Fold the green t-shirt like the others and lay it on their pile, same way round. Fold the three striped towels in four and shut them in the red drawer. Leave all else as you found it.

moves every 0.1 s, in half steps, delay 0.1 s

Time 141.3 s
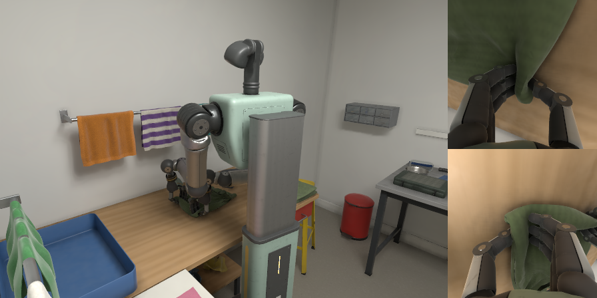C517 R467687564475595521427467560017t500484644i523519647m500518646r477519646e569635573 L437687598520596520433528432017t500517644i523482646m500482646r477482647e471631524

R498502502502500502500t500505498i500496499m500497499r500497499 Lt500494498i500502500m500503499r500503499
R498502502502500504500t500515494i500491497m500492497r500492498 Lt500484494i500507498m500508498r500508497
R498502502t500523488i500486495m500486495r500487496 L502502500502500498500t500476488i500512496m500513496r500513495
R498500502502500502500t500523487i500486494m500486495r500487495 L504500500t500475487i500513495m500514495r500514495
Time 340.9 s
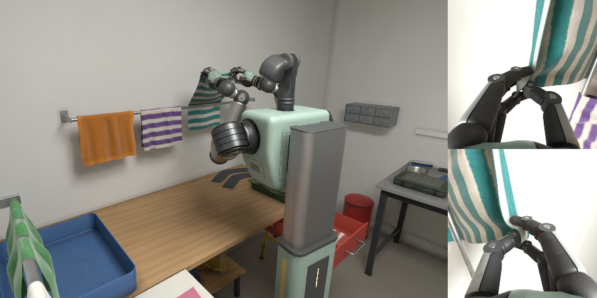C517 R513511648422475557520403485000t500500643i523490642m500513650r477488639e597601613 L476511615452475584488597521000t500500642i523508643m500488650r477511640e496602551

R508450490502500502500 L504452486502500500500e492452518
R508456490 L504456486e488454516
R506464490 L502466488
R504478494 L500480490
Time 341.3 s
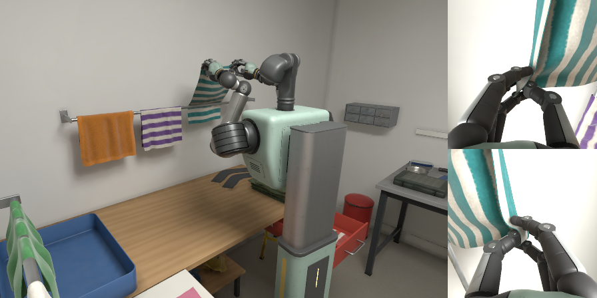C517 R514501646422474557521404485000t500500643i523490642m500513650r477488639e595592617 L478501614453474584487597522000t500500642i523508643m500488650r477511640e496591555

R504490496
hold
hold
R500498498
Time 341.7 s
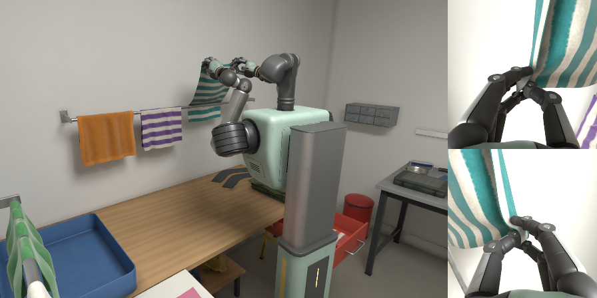C517 R514499646422474557521403485000t500500643i523490642m500513650r477488639e594589618 L478500614453474584487597522000t500500642i523508643m500488650r477511640e497589556

hold
R502494498 L498494492
R502484496e506486500 L498484492e496490498
R502470496e506472500 L498470492e496478496
R502458496e502462500 L498458492e494466496
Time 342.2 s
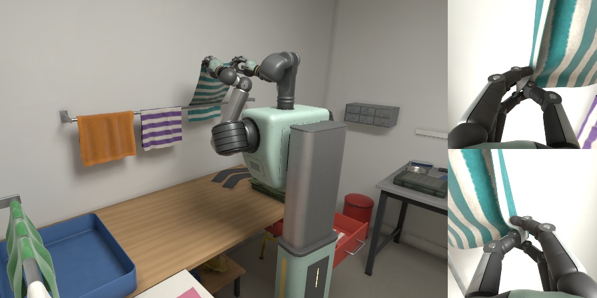C517 R514497646422474557521403485000t500500643i523490642m500513650r477488639e594587618 L478498614453474584487597522000t500500642i523508643m500488650r477511640e497587556

R502450496e500454502 L498450492e496456500
R500444496e498448504 L496444492e498450502
R500450498e498452502 L496450494e498456500
R502456498e500460500 L498458494e496464498
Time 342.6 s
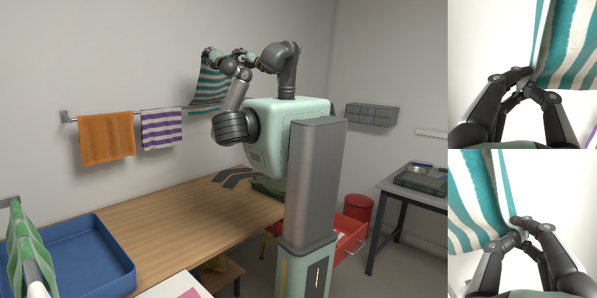C517 R514486646422474557521403485000t500500643i523490642m500513650r477488639e594577619 L478487613453474584487597523000t500500642i523508643m500488650r477511640e498577556

R502458498e500462500 L498460494e496466498
R502460498e500464498 L498460492e496466498
R502460496e502466498 L498460492e494466496
R502456496e502462498 L498458492e494464496
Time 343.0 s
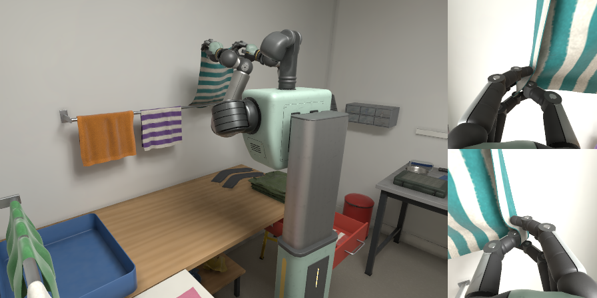C517 R514478646422474557521403485000t500500643i523490642m500513650r477488639e594567619 L478478614453474584487597522000t500500642i523508643m500488650r477511640e498568557

R502454496e500458500 L496454492e496460498
R502456496e500460500 L496456492e496462498
R500458498e500462500 L498458494e494464498
R500460498e502464500 L498462494e494468498
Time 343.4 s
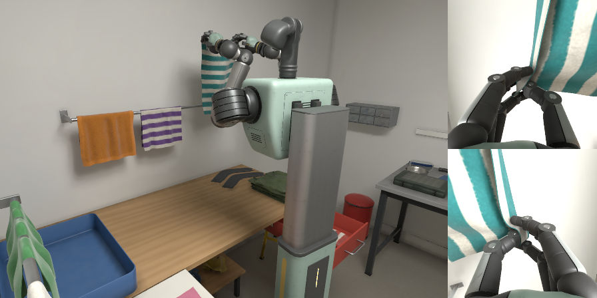C517 R514468646422474557521403485000t500500643i523490642m500513650r477488639e594558619 L478468613453474584487597522000t500500642i523508643m500488650r477511640e498559557

R502464498e502468498 L498466492e494472496
R502474496e504480496 L498474492e492480492
R502486496
L496496492
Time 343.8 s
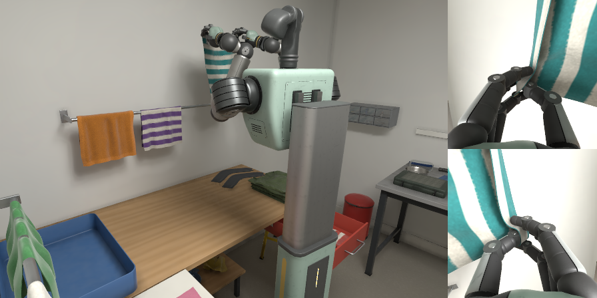C517 R514462646422474557521403485000t500500643i523490642m500513650r477488639e595551618 L478462613453474584487597522000t500500642i523508643m500488650r477511640e497551556

hold
hold
hold
hold
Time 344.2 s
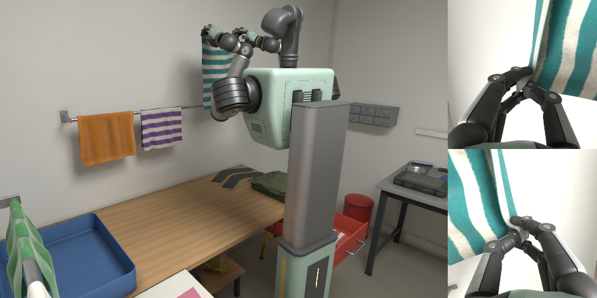C517 R514462646422474557521403485000t500500643i523490642m500513650r477488639e595551618 L478462614453474584487597522000t500500642i523508643m500488650r477511640e497551556

hold
hold
hold
hold
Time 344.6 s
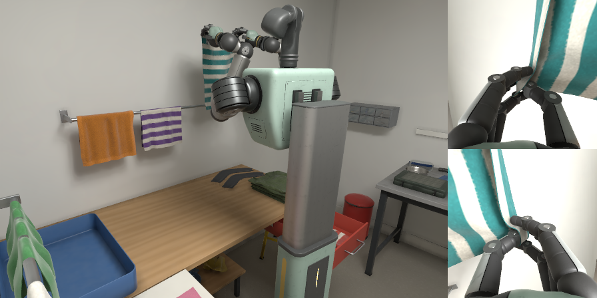C517 R514462646422474557521403485000t500500643i523490642m500513650r477488639e595551618 L478462613453474584487597522000t500500642i523508643m500488650r477511640e497551556

hold
hold
hold
hold
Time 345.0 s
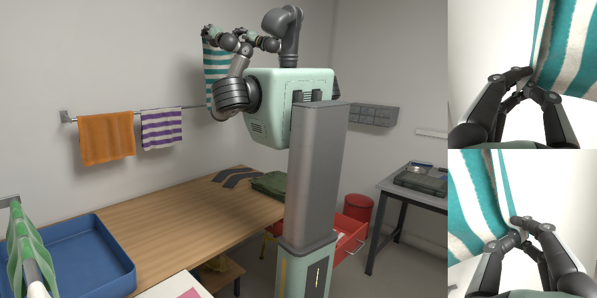C517 R514462646422474557521403485000t500500643i523490642m500513650r477488639e595551618 L478462614453474584487597522000t500500642i523508643m500488650r477511640e497551556

hold
hold
hold
hold
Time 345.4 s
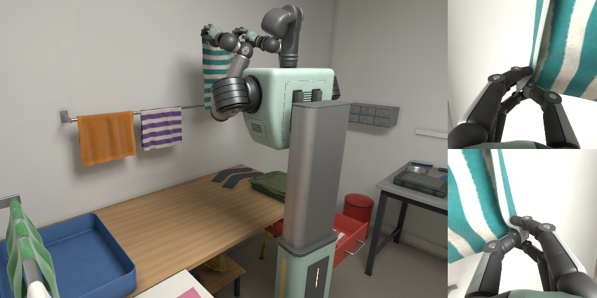C517 R514462646422474557521403485000t500500643i523490642m500513650r477488639e595551618 L478462613453474584487597522000t500500642i523508643m500488650r477511640e497551556

hold
hold
hold
hold
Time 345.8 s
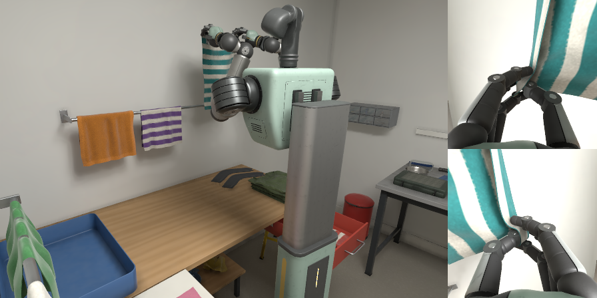C517 R514462646422474557521403485000t500500643i523490642m500513650r477488639e595551618 L478462613453474584487597522000t500500642i523508643m500488650r477511640e497551556

hold
hold
hold
hold
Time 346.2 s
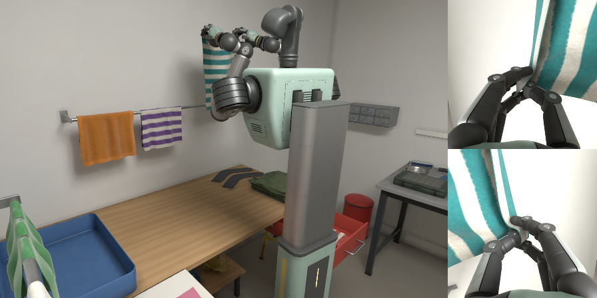C517 R514462646422474557521403485000t500500643i523490642m500513650r477488639e595551618 L478462613453474584487597522000t500500642i523508643m500488650r477511640e497551556

hold
hold
hold
hold
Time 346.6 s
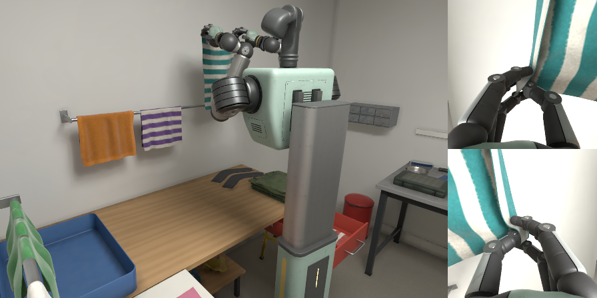C517 R514462646422474557521403485000t500500643i523490642m500513650r477488639e595551618 L478462613453474584487597522000t500500642i523508643m500488650r477511640e497551556

hold
hold
hold
hold
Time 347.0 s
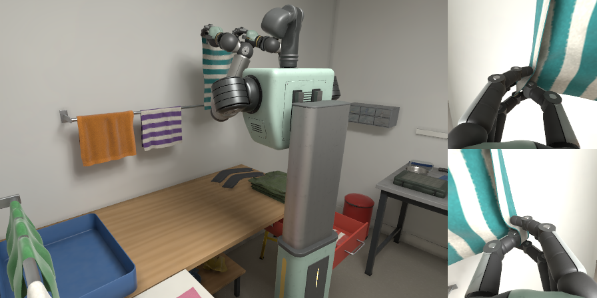C517 R514462646422474557521403485000t500500643i523490642m500513650r477488639e595551618 L478462613453474584487597522000t500500642i523508643m500488650r477511640e497551556

hold
hold
hold
hold
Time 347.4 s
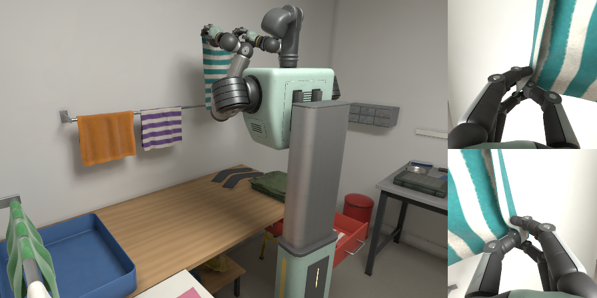C517 R514462646422474557521403485000t500500643i523490642m500513650r477488639e595551618 L478462613453474584487597522000t500500642i523508643m500488650r477511640e497551556

hold
R498516492498502498500 L490514492
R496534488496504496500 L484530494500502502500
R492542486496506496500 L478540494500504502500
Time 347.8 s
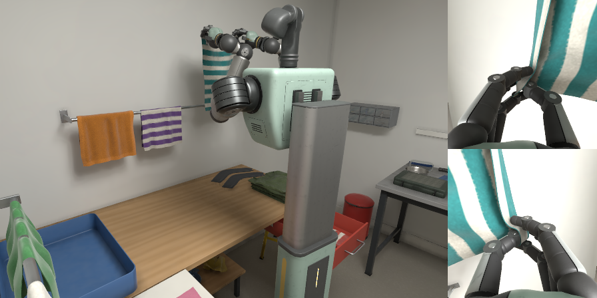C517 R514464645422475558520403486000t500500643i523490642m500513650r477488639e595551618 L477464614453474584487597522000t500500642i523508643m500488650r477511640e497552555

R490546484494506496500 L474546492500506502500
R490552482492508494500 L474550492498506502500e449568457
R490556482492508494500 L474556494498506502500e429566443
R492560482492508494500 L474560496498506504500e433576431
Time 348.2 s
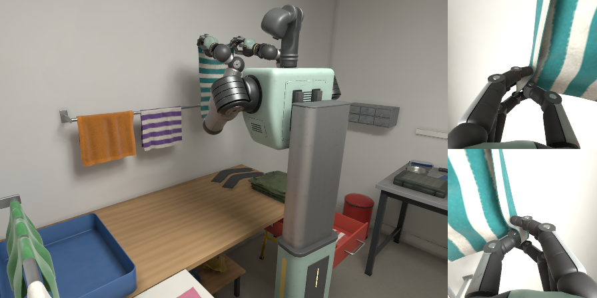C517 R512475643424480562517402490000t500500643i523490642m500513650r477488639e595557616 L472475614457474587487597522000t500500642i523508643m500488650r477511640e489565549

R490564480490508492500 L474564496496508504500e465584426
R490568478490510492500 L474568494494510502500
R492572478490510492500 L476574496494510502500
R494574476488510492500e488528484 L478576496494508504500
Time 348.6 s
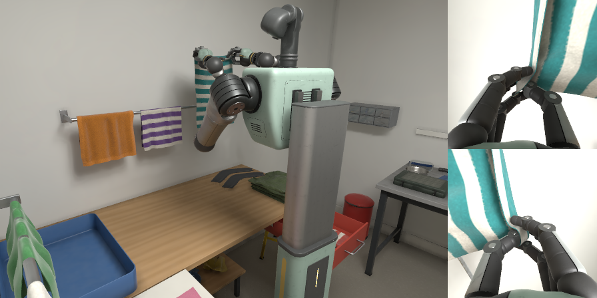C517 R509490639428488568512401496000t500500643i523490642m500513650r477488639e594563613 L467490615463477590486597519000t500500642i523507643m500488650r477511640e480581534

R494576476488510490500 L478578498494508502500
R496578476490510490500 L478580500492510502500
R496582476488510492500e485558458 L480584502490510502500
R498582476488512492500e493558452 L484584502488510500500
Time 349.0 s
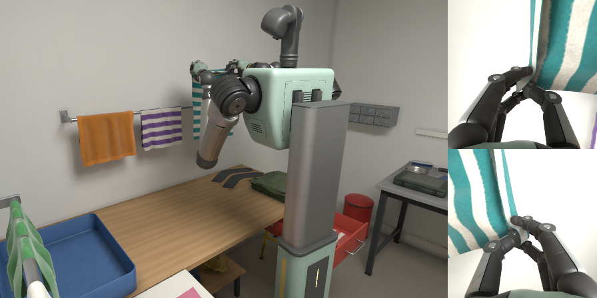C517 R507507635432498573507400503000t500500643i523491642m500513650r477488639e590571608 L462507616469481593485598515000t500500642i523507643m500488650r477511640e483596519

R502584476488512490500e514548466 L488586502484510500500
R504582476488510490500e532528484 L492582502484510500500
R508582478488510490500e534520494 L494582504482510498500
R510578478490510492500e528516492 L496582506482508498500
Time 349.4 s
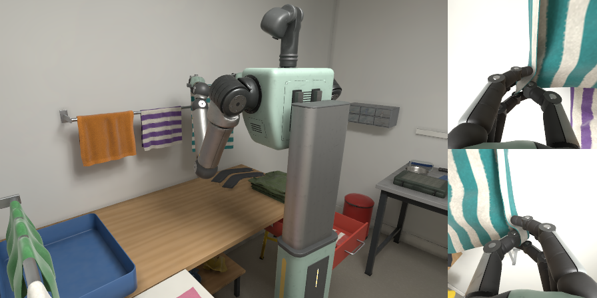C517 R507526630438509578501401513000t500500643i523491642m500513650r477488639e592581601 L460525617475492597486599505000t500500642i523507643m500488650r477511640e483602508

R510580480490510492500 L498582506480508498500
R510578480488510492500 L500576506480508496500
R512574480488510492500 L500572506480508496500
R512570480490508492500 L502572506478510496500m500526488e496500496
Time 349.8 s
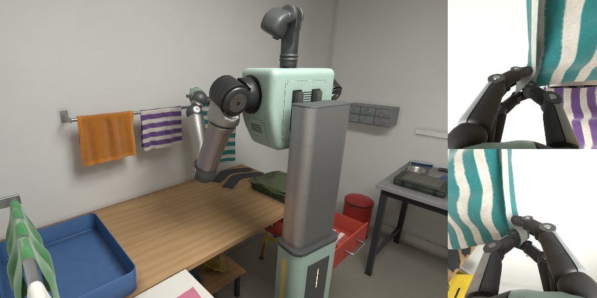C517 R508543626445519581497402521000t500500643i523491642m500513650r477488639e597585598 L460543619481506598487599492000t500500642i523507643m500488650r477511640e482604502

R514568480490508492500 L504568504478508496500
R514564482490508492500e510522478 L506562506480508496500
R514558484492508492500e508520480 L506558506482506496500
R512554486492508494500e510516484 L504554504482506496500
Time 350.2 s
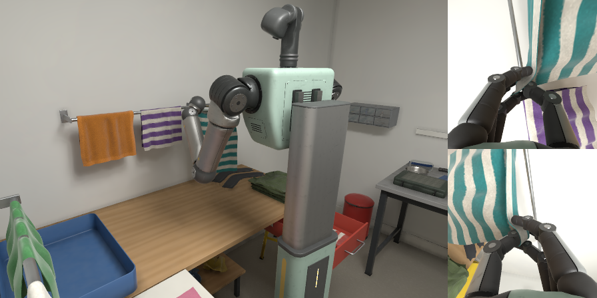C517 R511558622451527583494404528000t500500643i523492643m500513650r477488639e601589594 L462557621488521597489597478000t500500642i523507643m500488650r477511640e481604501

R512548488492506494500i500494496 L504548502484506496500
R510544488494506494500 L504542504486506496500
R510540488494506496500 L504538502488504498500
R508536490492502496500 L502536498488502498500
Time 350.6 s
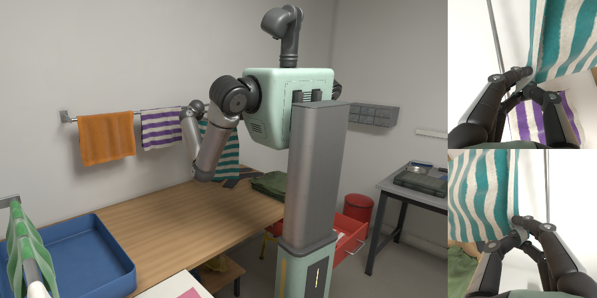C517 R512568620456533583493406533000t500500643i523492643m500513650r477488639e603592592 L464568622493532595490594468000t500499642i523507643m500488650r477511640e480603502

R506534492492498496500 L500536494488500498500
R504536490490498496500 L498538492490500500500
R504540488488498498500 L498542490488500500500
R502544486488496498500 L496546486486500500500
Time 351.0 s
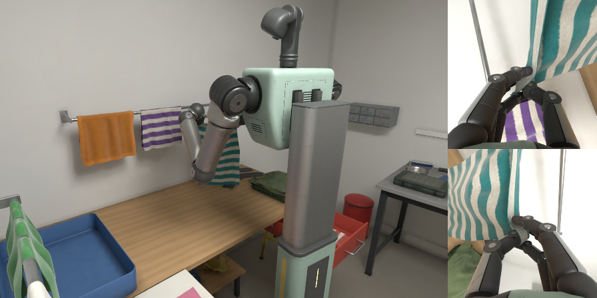C517 R513576618456540581491409540000t500500643i523492643m500513650r477488639e605593590 L464577621494539592490591460000t500499642i523507643m500488650r477511640e480604501

R502548484486496496500 L496546482486498498500
R504550482484496496500 L498550480486498498500
R504550476484496496500 L498552476486500500500
R504550470484498494500e506520470 L498552470484500498500
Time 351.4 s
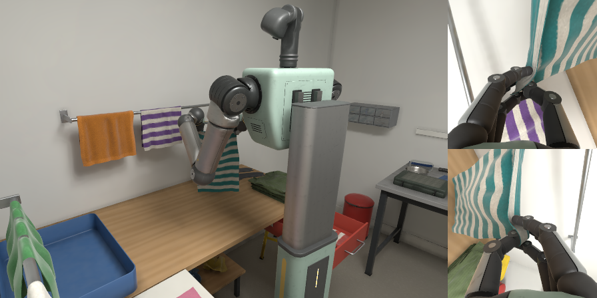C517 R512587615455549575488414549000t500500643i523492643m500513650r477488639e609595587 L464587618494548587491587451000t500499642i523507643m500488650r477511640e480605498

R502552464484498494500e502524464 L496550464484500498500
R501552456484498494500e504524462 L493550456484500498500
R501552450482496494500e503526458 L495552448482500498500
R501550442482496496500e501526454 L495550442482500498500
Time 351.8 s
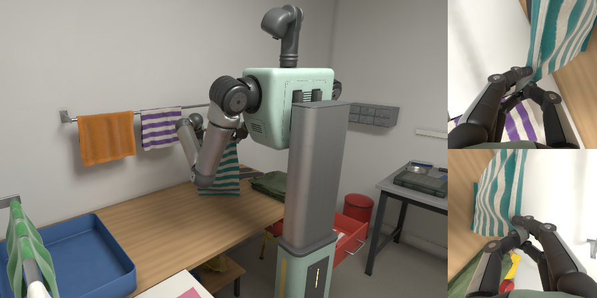C517 R512599607456559568485421559000t500500643i523493643m500513650r477488639e610600581 L463599610495558581492581441000t500499642i523507643m500488650r477511640e481606494

R501550438482498496500e499524454 L495552438482500496500e466496462
R501550436482498494500 L495552434482500496500e437486447
R499552434482498492500 L495552434482502498500e429480439
R499552436482498494500 L495552436482502498500e431474441
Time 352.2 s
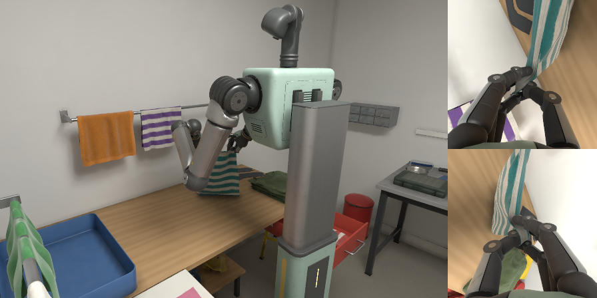C517 R511610594457569558481430569000t500500643i523493643m500513650r477488639e610605571 L463610597497568573493573432000t500499642i523507643m500488650r477511640e474605485

R501552440482498494500 L495552440482500498500e435470445
R501552444484498492500 L497550444482502498500e439466449
R501552446484498490500 L497550446482502500500e439462453
R501550446484498490500 L497550448482502500500e441458459
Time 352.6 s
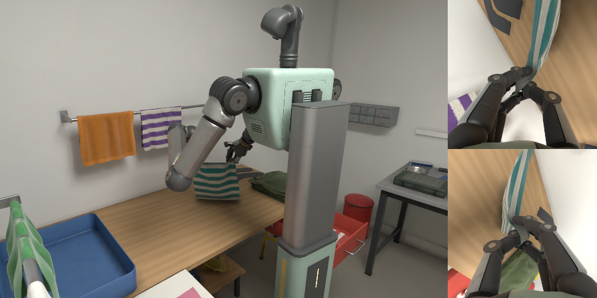C517 R510621582460578549478440577000t500500643i523493643m500513650r477488639e609608563 L462622584498577564493563423000t500499642i523507643m500488650r477511640e461600473

R501548448486498492500 L497548448482502500500e450458465
R503546450486498492500 L495544450484502500500e462464470
R503544454486500492500 L497542454486502500500e466466474
R503542456488500492500 L497540458486502500500
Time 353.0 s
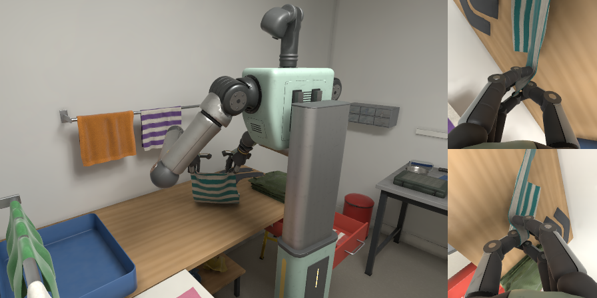C517 R510632571464585539474451583000t500500643i523493643m500513650r477488639e608609557 L461632573499584554492553416000t500499642i523507643m500488650r477511640e451592464

R503538460488498492500 L496536462486502500500
R504534464488498494500 L498534464488502500500
R504530466490500494500 L498530466488502500500
R504528468492500494500 L498526468490502502500
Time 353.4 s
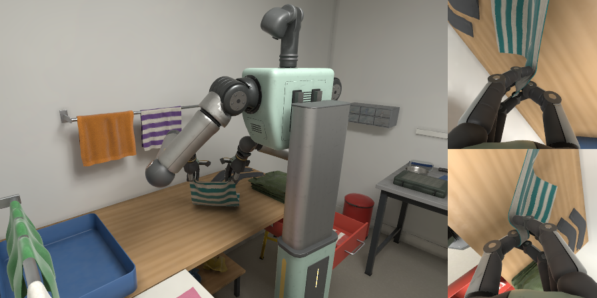C517 R509640563468589532472459587000t500500643i523493643m500513650r477488639e607611553 L461640565500589546491546411000t500499642i523507643m500488650r477511640e448589460

R504526472492498496500 L498522474492502502500
R506514484496498498500 L500514484494500500500
R506506494 L500504494
hold
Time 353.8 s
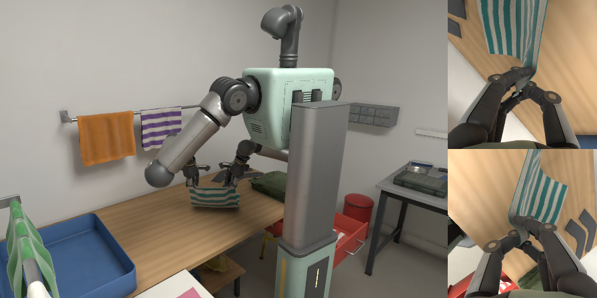C517 R509644558470591528471463588000t500500643i523493643m500513650r477488639e606611551 L460645561500591541490541409000t500499642i523507643m500488650r477511640e448588458

hold
hold
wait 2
R506490508502500500500 L500488510504500502500
R506478518506500502500 L500476520508500502500
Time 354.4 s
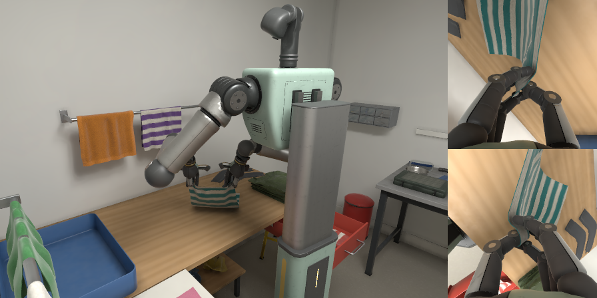C517 R509644558470591528471463588000t500500643i523493643m500513650r477488639e606611552 L460645561500591541490541409000t500499642i523507643m500488650r477511640e448588459

R508472524508498504500 L500470524510498502500
R508468528510498506500 L500466528510498502500
R508466532510500506500 L500462532510498500500
R506462534510500506500 L500460534512498500500
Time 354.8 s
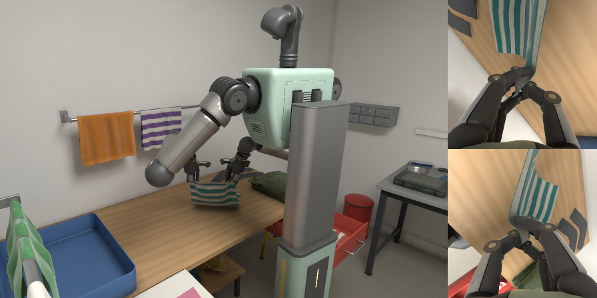C517 R509639563468589533472458586000t500500643i523493643m500513650r477488639e607610553 L461639566500588547490546412000t500499642i523507643m500488650r477511640e448588460

R506458538512500506500e502496512 L500458536514498502500
R507456540514500508500e502496516 L500456538514498502500
R509454542514500508500e504494524 L501452542516498502500
R509452544514500508500e506492526 L501450544516498502500
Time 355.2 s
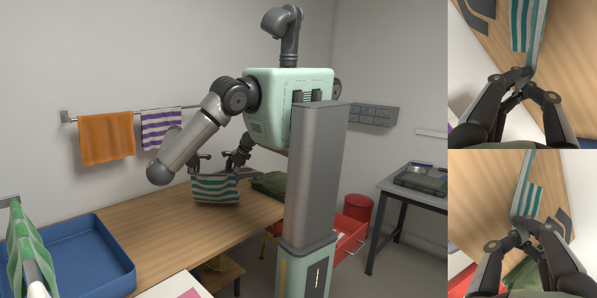C517 R509630571463584541475449582000t500500643i523493643m500513650r477488639e608610557 L461630574499584555492555417000t500499642i523507643m500488650r477511640e447589463

R507448546516500508500e504490530 L501448546518496502500
R507448548516500508500e504490532 L501446548518496500500
R509448550518500508500e502490530 L501446548518498502500
R509448548518500506500e498490528 L501446550518498504500
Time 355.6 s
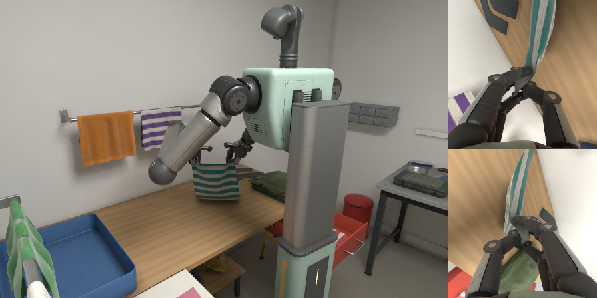C517 R510619581459576550478439576000t500500643i523493643m500514650r477488639e609608563 L462620584498576565494564424000t500499642i523507643m500488650r477511640e448590468

R507446548518502504500e496490528 L503446548518498504500
R507446550518502504500e494488530 L503444550518498504500
R507448550518502504500e494486532 L501446550516498504500
R507448548518502504500 L501448550516500504500
